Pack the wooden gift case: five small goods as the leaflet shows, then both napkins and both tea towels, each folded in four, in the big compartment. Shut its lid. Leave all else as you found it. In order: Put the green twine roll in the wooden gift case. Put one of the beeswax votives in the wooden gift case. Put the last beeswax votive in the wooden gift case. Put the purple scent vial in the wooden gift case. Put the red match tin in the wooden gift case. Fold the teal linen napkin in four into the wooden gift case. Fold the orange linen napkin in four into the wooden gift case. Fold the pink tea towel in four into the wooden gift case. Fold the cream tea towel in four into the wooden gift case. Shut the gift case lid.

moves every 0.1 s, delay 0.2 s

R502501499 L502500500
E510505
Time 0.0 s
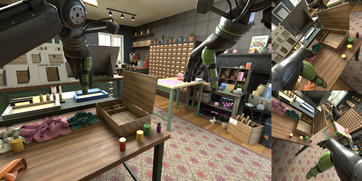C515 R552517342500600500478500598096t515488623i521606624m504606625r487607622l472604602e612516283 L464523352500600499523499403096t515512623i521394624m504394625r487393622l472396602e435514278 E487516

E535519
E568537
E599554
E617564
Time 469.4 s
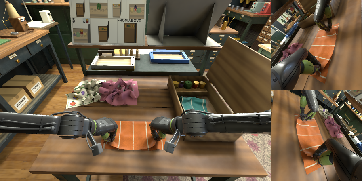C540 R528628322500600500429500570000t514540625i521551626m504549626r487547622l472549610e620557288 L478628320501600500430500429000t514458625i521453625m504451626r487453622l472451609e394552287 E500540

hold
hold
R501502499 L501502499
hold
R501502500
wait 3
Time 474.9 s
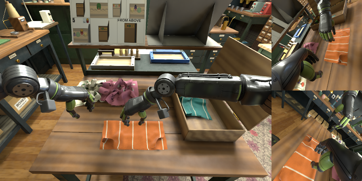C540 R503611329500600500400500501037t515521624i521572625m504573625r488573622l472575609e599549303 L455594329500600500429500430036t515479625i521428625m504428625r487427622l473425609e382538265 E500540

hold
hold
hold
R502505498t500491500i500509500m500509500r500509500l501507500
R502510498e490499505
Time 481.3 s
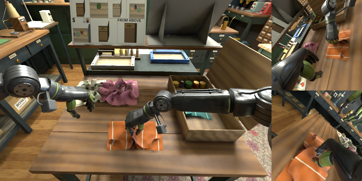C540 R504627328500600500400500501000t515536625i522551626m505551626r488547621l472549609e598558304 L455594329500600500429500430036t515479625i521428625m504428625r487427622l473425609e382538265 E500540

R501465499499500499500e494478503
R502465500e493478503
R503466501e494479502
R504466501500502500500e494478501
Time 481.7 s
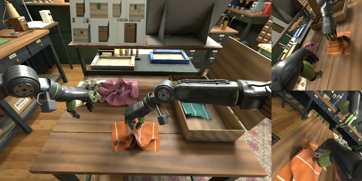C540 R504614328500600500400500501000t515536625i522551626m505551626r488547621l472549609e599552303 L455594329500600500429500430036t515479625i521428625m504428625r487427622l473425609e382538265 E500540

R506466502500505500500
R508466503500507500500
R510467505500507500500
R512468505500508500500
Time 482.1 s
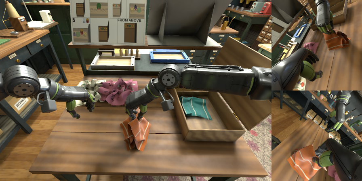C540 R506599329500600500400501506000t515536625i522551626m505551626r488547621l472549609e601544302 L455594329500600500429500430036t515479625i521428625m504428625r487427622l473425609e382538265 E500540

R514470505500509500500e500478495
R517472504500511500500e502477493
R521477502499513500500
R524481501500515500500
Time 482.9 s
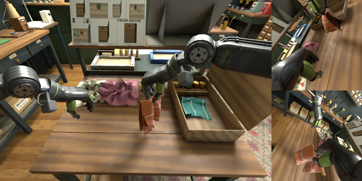C540 R520578333500600499408501539000t514536625i522551626m505551626r488547621l472549609e612531291 L455595329500600500429500430036t515479625i521428625m504428625r487427622l473425609e382538265 E500540

R527488500500516500500
R527488499500515499500
R528488500500515499500
R528490500500516500500
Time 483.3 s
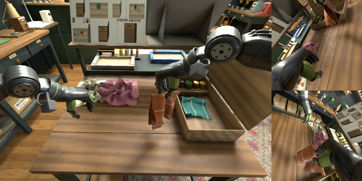C540 R531572333500600499420500560000t514536625i522551626m505551626r488547621l472549609e619528282 L455594329500600500429500430036t515479625i521428625m504428625r487427622l473425609e382538265 E500540

R529493500500516500500
R531495499500516500500
R533498499500516499500e506494487
R535501499500515499500
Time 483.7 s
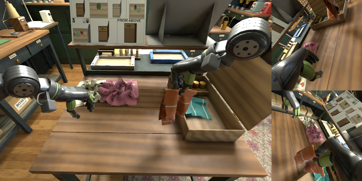C540 R543568333500600499437501577000t514536625i522550626m505551626r488547621l472549609e625527274 L455594329500600500429500430036t515479625i521428625m504428625r487427622l473425609e382538265 E500540

R536502499500515500500
R536504499500516500500
R536505499500516500500
R536505499500515500500
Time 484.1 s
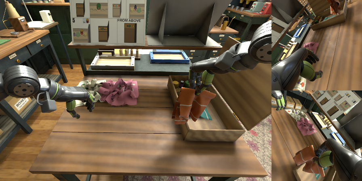C540 R558568333500600499457501590000t513536625i522550626m505551626r488547621l472549609e631530265 L455594329500600500429500430036t515479625i521428625m504428625r487427622l473425609e382538265 E500540

R536504498500515499500
R536504498500515499500
R536504499500516500500e503502492
R535505499500515500500e502499492
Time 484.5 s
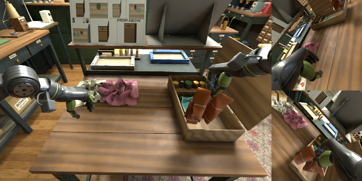C540 R572569333501600499478501598000t513536625i522550626m505552626r488547621l472549609e635535258 L455594329500600500429500430036t515479625i521428625m504428625r487427622l473425609e382538265 E500540

R528504499500512499500e501498496
R520503499500509499500
R512502499500505500500
hold
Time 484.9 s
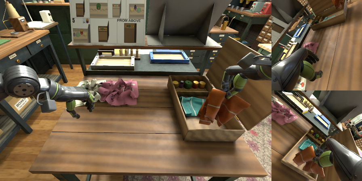C540 R585571333501600499498501600000t513536625i522550625m505552626r488547621l472549609e638539252 L454594329500600500429500430036t515479625i521428625m504428625r487427622l473425609e381538265 E500540

hold
hold
hold
hold
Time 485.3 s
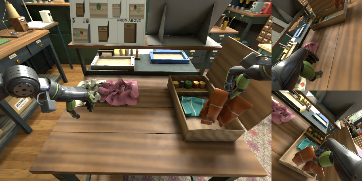C540 R587571333501600499501501600000t513536625i522550625m505552627r488547621l472549609e638540251 L454594329500600500429500430036t515479625i521428625m504428625r487427622l473425609e381538265 E500540

hold
hold
hold
hold
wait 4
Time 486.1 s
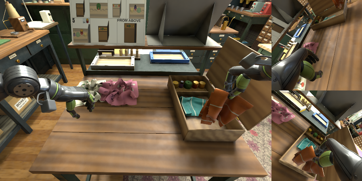C540 R587571333501600499501501600000t513536625i522550625m505552627r488547621l472549609e638540251 L454594329500600500429500430036t515479625i521428625m504428625r487427622l473425609e381538265 E500540

hold
hold
hold
hold
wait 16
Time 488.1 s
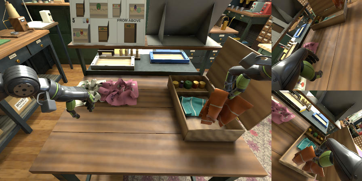C540 R587571333501600499501501600000t513536625i522550625m505552627r488547621l472549609e638540251 L454594329500600500429500430036t515479625i521428625m504428625r487427622l473425609e382538265 E500540

hold
hold
hold
hold
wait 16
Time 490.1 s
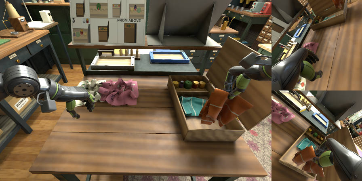C540 R587571333501600499501501600000t513536625i522550625m505552627r488547621l472549609e638540251 L454594329500600500429500430036t515479625i521428625m504428625r487427622l473425609e382538265 E500540

hold
hold
hold
hold
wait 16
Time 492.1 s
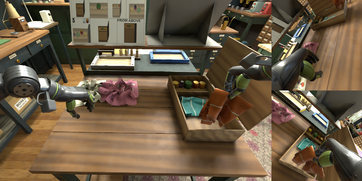C540 R587571333501600499501501600000t513536625i522550625m505552627r488547621l472549609e638540251 L454594329500600500429500430036t515479625i521428625m504428625r487427622l473425609e382538265 E500540

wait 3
R502505500500499500500
R502511501500497500500
R503517502500494500500
R503521503501493500500
R503522503501492500500
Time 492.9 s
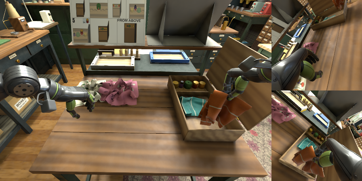C540 R587574333501600499498501600000t513536625i522550625m505552627r488547621l472549609e639541251 L454594329500600500429500430036t515479625i521428625m504428625r487427622l473425609e382538265 E500540

R503523502500492501500
R503523503500492501500
R503522504501492500500
R503521506501493500500
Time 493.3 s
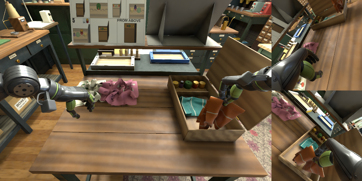C540 R588583335500600499486501599000t513536625i522550625m505552627r488547621l472549609e639544249 L454594329500600500429500430036t515479625i521428625m504428625r487427622l473425609e382538265 E500540

R502521507500495500500
R502521509500497500500
R502520510500498500500
R502519511500498501500
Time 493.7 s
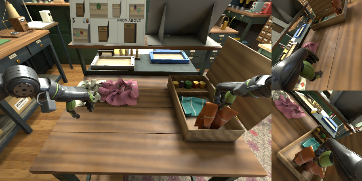C540 R588592338501600500477500597000t513536625i522550625m505552627r488547621l472549609e639546250 L454594329500600500429500430036t515479625i521428625m504428625r487427622l473425609e381538265 E500540

R501519512e494493518
R501518513500499500500e494491518
R502516514
R502517514499499499500
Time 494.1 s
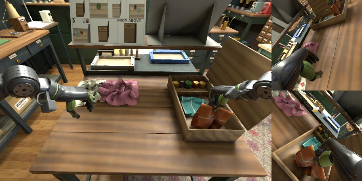C540 R588600343500600499475501597000t513536625i522550625m505552627r488547621l472549609e638545254 L454594329500600500429500430036t515479625i521428625m504428625r487427622l473425609e381538265 E500540

R501517515
R501517516498500500500
R502516516498500500500
R501515516498500499500
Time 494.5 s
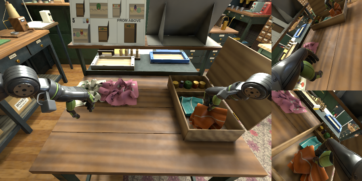C540 R588607350501600498474503596000t513536625i522550625m505552627r488547621l472549609e636544261 L454594329500600500429500430036t515479625i521428625m504428625r487427622l473425609e381538265 E500540

R501515516498500499500
R501516515497500499500
R502516515497500499500
R501516516497500499500
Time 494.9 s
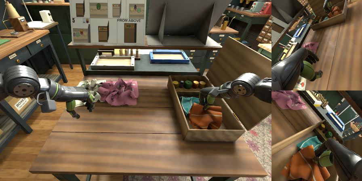C540 R589614357502600494474507596000t513536625i522550625m505552627r488547621l472549609e632544270 L454594329500600500429500430036t515479625i521428625m504428625r487427622l473425609e382538265 E500540

R501516515496500499500e483499525
R501514512e486498519
R502510508498500500500
R502506504
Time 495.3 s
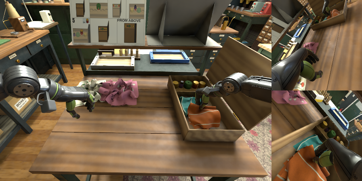C540 R589620363504599488474513596000t513536625i522550625m505552627r488547621l472549609e627545279 L454594329500600500429500430036t515479625i521428625m504428625r487427622l473425609e381538265 E500540

hold
hold
hold
hold
hold
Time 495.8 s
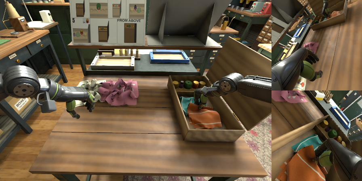C540 R589622365504599487474514595000t513536625i522550625m505552627r488547621l472549609e624546282 L455595329500600500429500430036t515479625i521428625m504428625r487427622l473425609e382538265 E500540

hold
hold
hold
hold
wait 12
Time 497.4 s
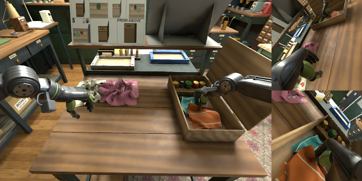C540 R589622364504599487474514596000t513536625i522550625m505552627r488547621l472549609e625546282 L455594329500600500429500430036t515479625i521428625m504428625r487427622l473425609e382538265 E500540

R501501501498501499500
R501502502495501498500
R500502504491501498500
R500502505488501497500
R499502506488501497500
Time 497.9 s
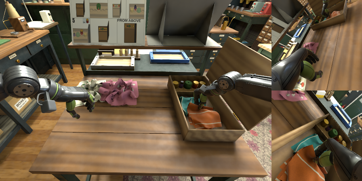C540 R589622365505598481475519595000t513536625i522550625m505552627r488547621l472549609e623546283 L455594329500600500429500430036t515479625i521428625m504428625r487427622l473425609e381538265 E500540

R499502506488501497500
R500503506488501497500
R500503505488501497500
R500502504490501497500
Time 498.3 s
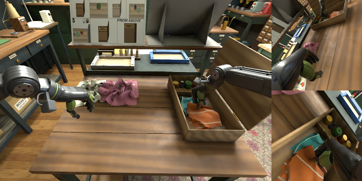C540 R589623367509593464478538590000t513536625i522550625m505552626r488547621l472549609e615547292 L455594329500600500429500430036t515479625i521428625m504428625r487427622l473425609e382538265 E500540

R500502503493501498500
R500501501497500499500
hold
hold
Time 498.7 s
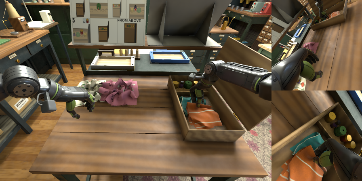C540 R588623368511587452481550585000t513536625i522550625m505552626r488547621l472549609e606549299 L455595329500600500429500430036t515479625i521428625m504428625r487427622l473425609e382538265 E500540

hold
R501501500
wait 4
R501500498t506532485i498484492
Rt504523490i499491496m500495496r499505501l499505500
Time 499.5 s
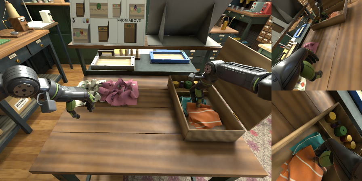C540 R588623368512587452481550585000t513536625i522550625m505552626r488547621l472549609e605550300 L455594329500600500429500430036t515479625i521428625m504428625r487427622l473425609e382538265 E500540

R502500497t503505497i500507501m499507499r499514501l499511501
R502500497t502492500i500514500m499513500r499516500l500517500
R502499497t502489500i499515500m500513499r501511500
R502499497t500488501i500512499r501508500l501506499
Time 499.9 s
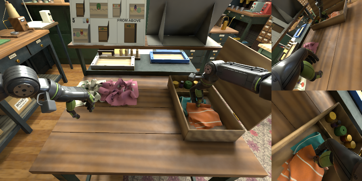C540 R588623367512587452481550585001t514539623i521554626m504556625r487556622l471557610e606549299 L455594329500600500429500430036t515479625i521428625m504428625r487427622l473425609e382538265 E500540

R502500497t500495501i500505500l501504500
R501500497t500499500i500501500
Ri500499500
R501500499m500499501
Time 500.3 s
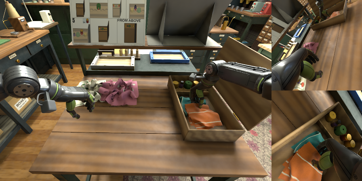C540 R589622366512587452481550585026t515527625i521567625m504567625r488566622l472567609e607549298 L455594329500600500429500430036t515479625i521428625m504428625r487427622l473425609e382538265 E500540

hold
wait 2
R501493500501500501500
R501483501502500501500e498484499
R500472501504500501500
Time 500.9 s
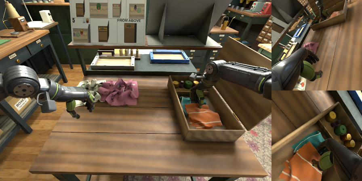C540 R589622366512587452481550585024t515527624i521567625m504566626r487567622l473568610e608548298 L455594329500600500429500430036t515479625i521428625m504428625r487427622l473425609e382538265 E500540

R499466500506500502500
R495465498509499503500
R490466497511497504500
R485469496513496504500
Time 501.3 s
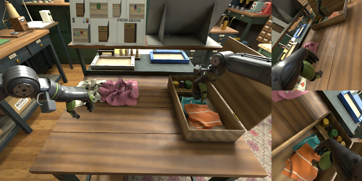C540 R588609367510590458479543588024t515527624i521567625m504566626r488567622l473568610e611542295 L455594329500600500429500430036t515479625i521428625m504428625r487427622l473425609e382538265 E500540

R482471494514496504500e511482484
R480474493514496505500
R478478492513495505500
R474483492511493504500
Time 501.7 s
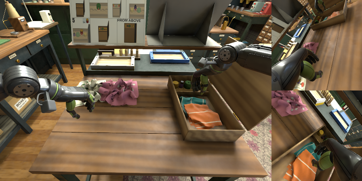C540 R580596366507597478472523593024t515527624i521566625m504566626r488567622l473568610e618535286 L455594329500600500429500430036t515479625i521428625m504428625r487427622l473425609e382538265 E500540

R470487492508491503500
R466492492505490502500
R464497491503489502500e487491511
R463501491503489502500e486493513
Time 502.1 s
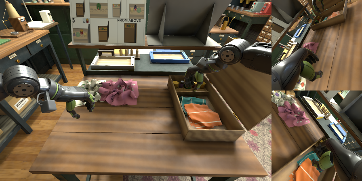C540 R568588364503600493461508592024t515527624i521566625m504566626r488567622l473568610e622533281 L455594329500600500429500430036t515479625i521428625m504428625r487427622l473425609e382538265 E500540

R463502491503489502500e485494514
R464503491502489502500e483495516
R465502492502490502500e482495516
R471502493502491501500e483496515
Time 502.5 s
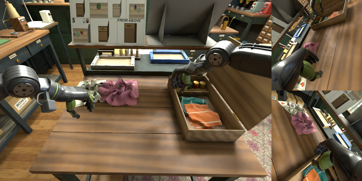C540 R552588361501600497447503584024t515527624i521566625m504566626r488567622l473568610e619532285 L455594329500600500429500430036t515479625i521428625m504428625r487427622l473425609e382538265 E500540

R480502494501493501500e485497513
R491501497
hold
R501500499
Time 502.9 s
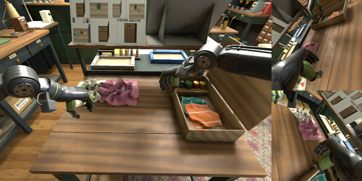C540 R540589358500600499437501578024t515527624i521566625m504566626r488567622l473568610e615532288 L455594329500600500429500430036t515479625i521428625m504428625r487427622l473425609e382538265 E500540

hold
R500501500t500494500i500506500m500506499r500506500l500506500
R495504502501497500500
R489507505501493500500m500505500
R481511509500488500500
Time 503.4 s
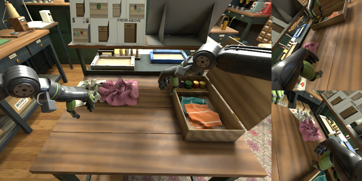C540 R539589359500600499437500577030t515524624i521570625m504569625r487570622l473572610e614532289 L455594329500600500429500430036t515479625i521428625m504428625r487427622l473425609e382538265 E500540

R474514512500485500500
R471516513500484500500
R471516514501483500500
R472515513501483500500e462513524
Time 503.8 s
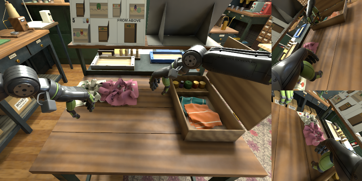C540 R530594363500600499423500564036t515522624i521572625m504572625r487573622l473574610e608536295 L455594329500600500429500430036t515479625i521428625m504428625r487427622l473425609e382538265 E500540

R472515513500484500500
R471515514501484500500
R471517513501484500500
R473518513501484500500
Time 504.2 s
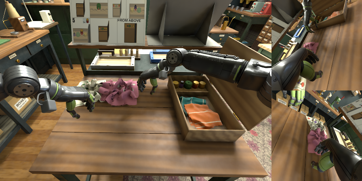C540 R517600369501600499410501544036t515522624i521572625m504572625r487573622l473574610e595544305 L455594329500600500429500430036t515479625i521428625m504428625r487427622l473425609e382538265 E500540

R474521513501484500500
R476526512501486500500
R479530510500488500500
R485526507500492500500
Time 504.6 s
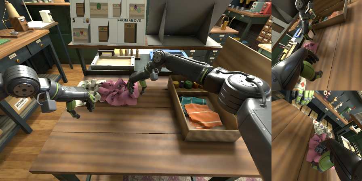C540 R505608375500600500402500521036t515522624i521572625m504572625r487573622l473574610e577554311 L455594329500600500429500430036t515479625i521428625m504428625r487427622l473425609e382538265 E500540

R492518503501495500500
R496512502501496500500
R498509499500497500500e446503492
Re461500493
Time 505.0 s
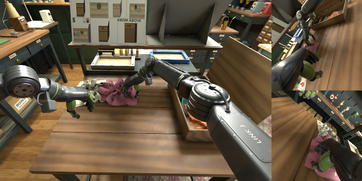C540 R499618379500600500400500510036t515522624i521572625m504572625r487573622l473574610e558562312 L455594329500600500429500430036t515479625i521428625m504428625r487427622l473425609e382538265 E500540

R502502495
hold
hold
R503502496501502500500e514499504
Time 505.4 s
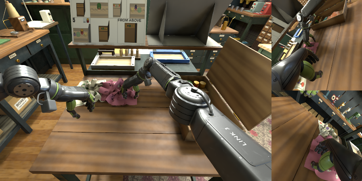C540 R498620379500600499400500507036t515522624i521572625m504572625r487573622l473574610e545562310 L455594329500600500429500430036t515479625i521428625m504428625r487427622l473425609e382538265 E500540

R502505495501504500500e525501505
R503510495501505500500e520504503
R502513496501506500500e510505501
R501513496500507500500e505503499
